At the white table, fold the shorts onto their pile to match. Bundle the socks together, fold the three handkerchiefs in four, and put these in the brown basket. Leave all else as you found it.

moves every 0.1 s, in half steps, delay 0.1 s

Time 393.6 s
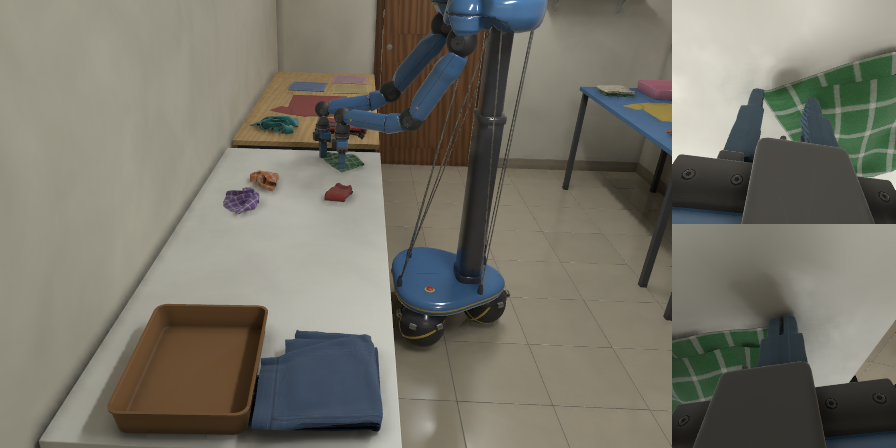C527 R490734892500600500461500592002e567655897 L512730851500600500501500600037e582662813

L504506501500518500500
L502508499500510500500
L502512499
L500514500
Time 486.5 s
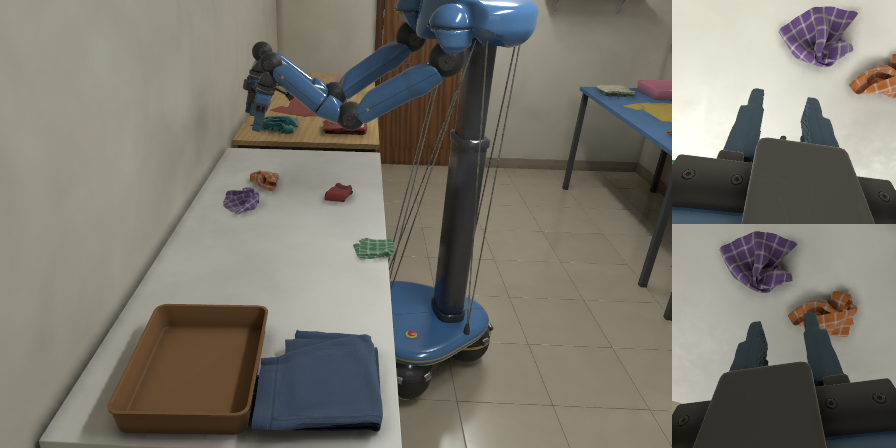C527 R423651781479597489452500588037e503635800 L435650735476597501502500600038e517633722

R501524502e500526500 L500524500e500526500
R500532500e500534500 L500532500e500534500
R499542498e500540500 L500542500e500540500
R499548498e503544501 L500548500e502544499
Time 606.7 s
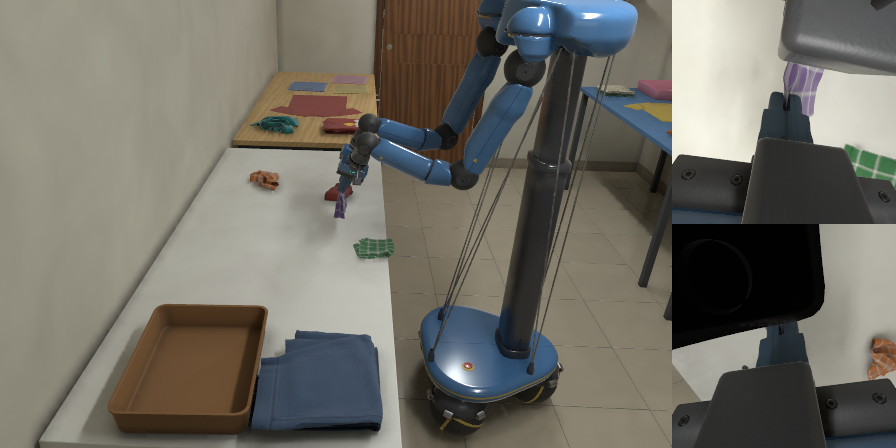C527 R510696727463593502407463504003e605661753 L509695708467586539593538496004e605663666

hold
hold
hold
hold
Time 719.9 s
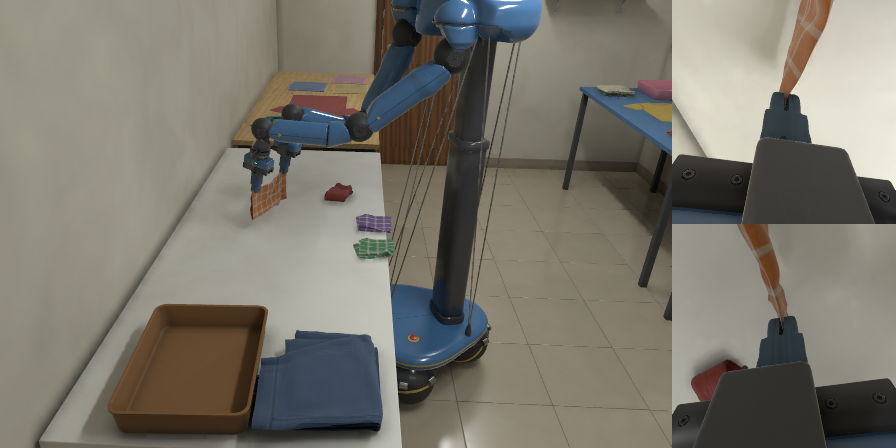C527 R456698751484598507411482542002e533658785 L435698707484599507589517458002e524636702

L500500500500502500500
hold
L500498500
hold
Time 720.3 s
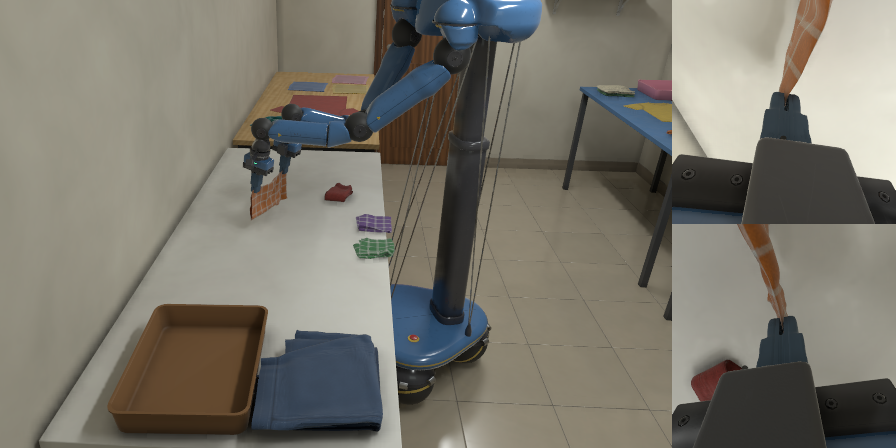C527 R455698751484598507411482542002e533658785 L435698707485599508589517458002e524636702

hold
hold
R501502502 L501502502
R501510508 L500510506
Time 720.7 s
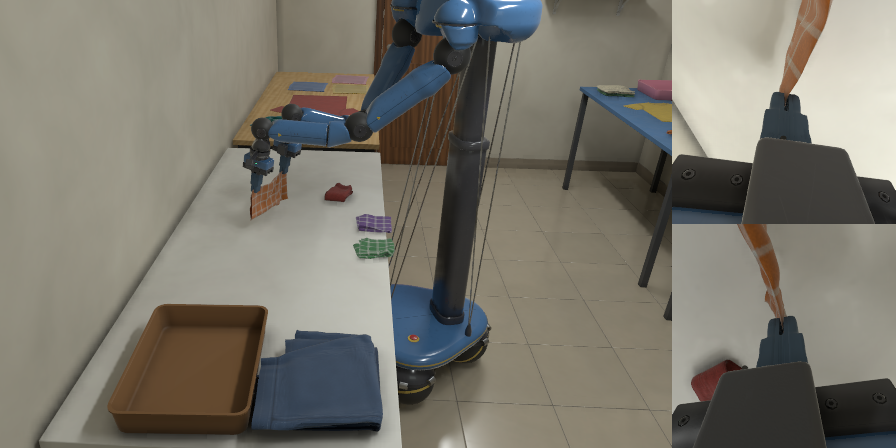C527 R456698751484598507411482542002e533658785 L435698707484599508589517458002e524636702

R500518513 L498518513
R502524512 L500522513
R505526509501502502500 L505524509501500502500
R508524504503500503500 L510526503501500504500
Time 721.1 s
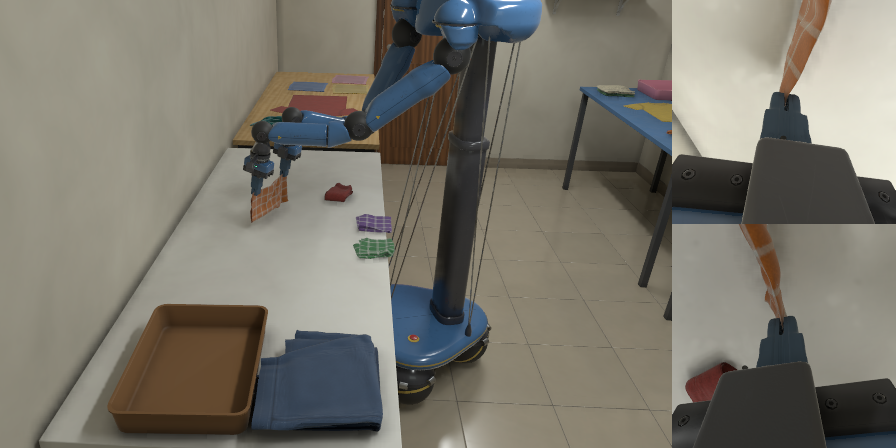C527 R456702753484598507411482542002e534659787 L434702709484598507589517458002e523636703

R512524498504500505500 L513524500503500508500
R517524494503500508500 L517524494505500509500
R523522492504500511500 L522524490505500509500
R526520489507500514500 L526520489506500513500
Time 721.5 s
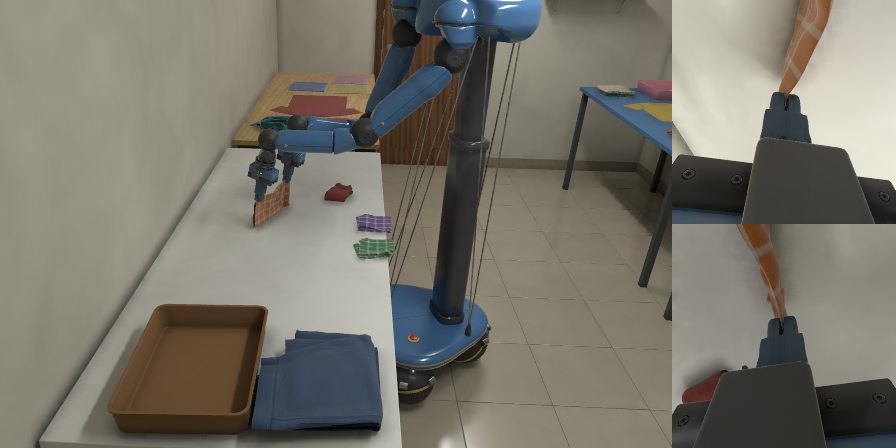C527 R459708753479597510412477542002e538661788 L438708709479597510588523458002e528642702

R530518488508500516500 L530518488508500516500
R533516485508500516500 L533518485508500516500
R533516485508500516500 L533516485508500518500
R533518485508500516500 L533518485508500518500
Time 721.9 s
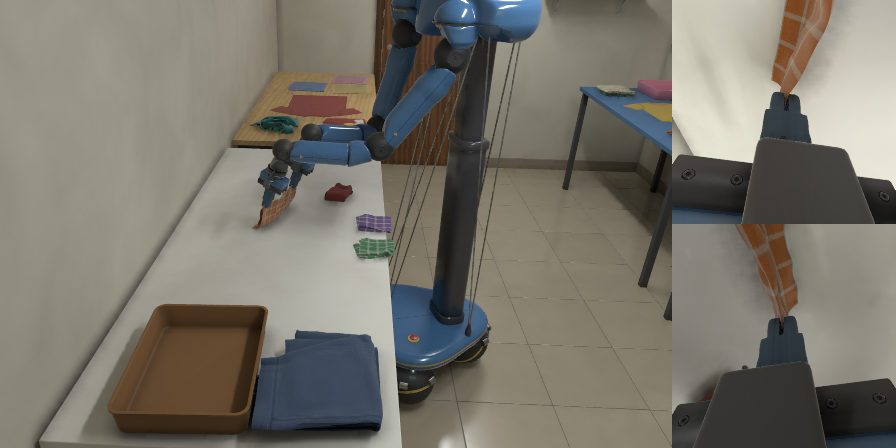C527 R465712750468593515416464540002e546664789 L444712706468594515585535460002e541652700

R533520485508500518500 L533520485508500516500
R533522485508500516500 L533522485508500516500
R533524485507500514500 L533524485507500514500
R531526485506500513500 L531524485507500514500
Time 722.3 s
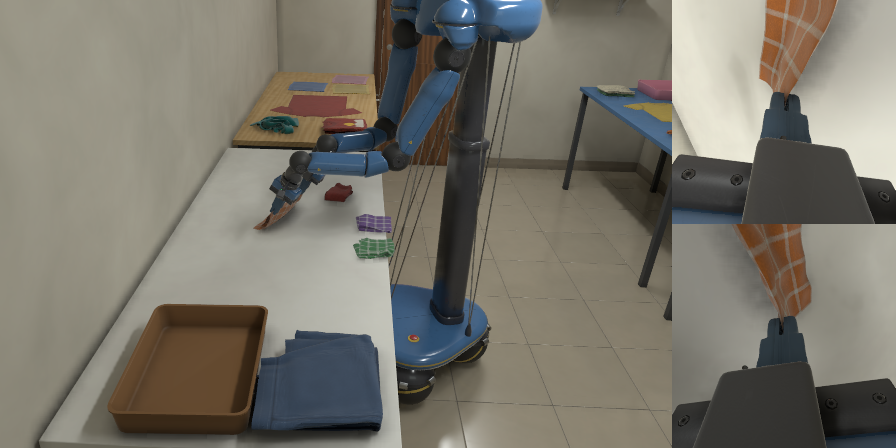C527 R472716746456587521421451537002e554666791 L452717702456588521579548462002e555660698

R529526486505500513500 L529524486505500515500
R530524488505500513500 L529526486505500513500
R530522488506500513500 L528524488506500513500
R525522487506500513500 L528522488506500513500
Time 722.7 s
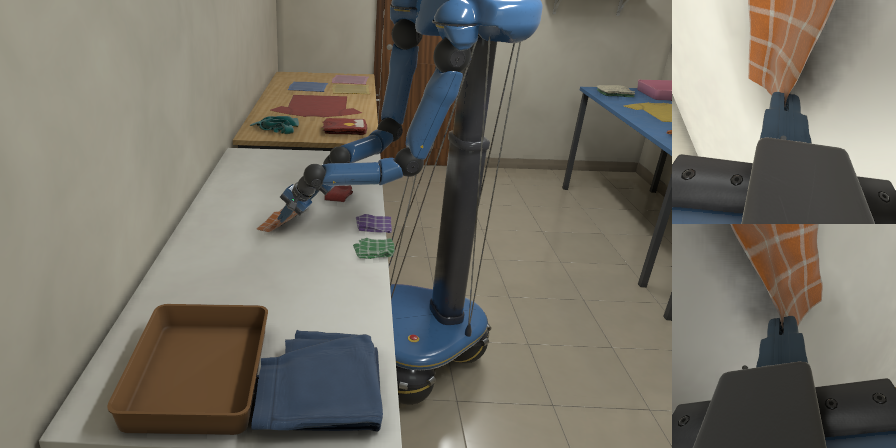C527 R479722743448582525426442535002e558667792 L458722699448582525574558465002e566664697

R525522487506500511500 L527522487506500511500
R524520490505500509500 L523520488506500511500
R522518490503500509500 L522518490504500511500
R522516490503500509500 L522518490503500509500
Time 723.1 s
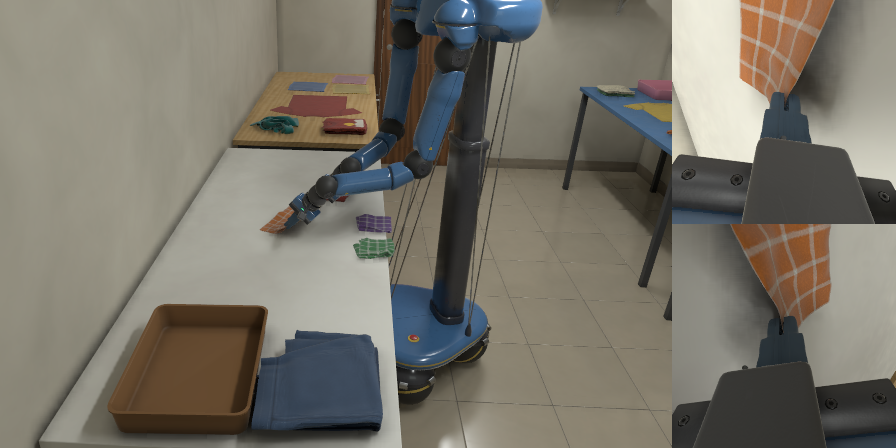C527 R485727741441576528431435532002e560667791 L464727696441576528568566468002e574667697

R522516490505500509500 L522516490505500509500
R520516491505500509500 L520516491505500509500
R518514492503500508500 L518516492503500508500
R511508494502500506500 L511510494
